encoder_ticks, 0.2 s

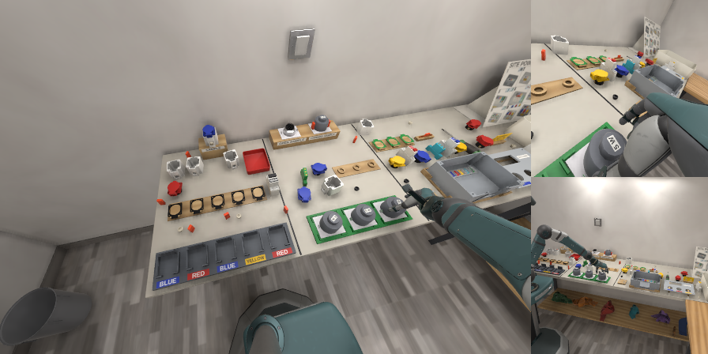R joints -41 22 110 7 29, 485 404 75, -10 30 -95, 95 31 0, 54, tips 15 -1 125, 15 94 126, 6 43 75. Torso joints 492. Base. Head 76 55. Camera -43 243 633, 14 56 -82, 97 -24 0
1585,2296,3300,2132,2377,54,15,-1,125,15,94,126,6,43,75,492,0,0,2048,2914,2673

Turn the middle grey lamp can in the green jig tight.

1578,2268,3270,2209,2312,55,14,0,125,15,94,126,6,43,74,492,0,0,2048,2913,2673
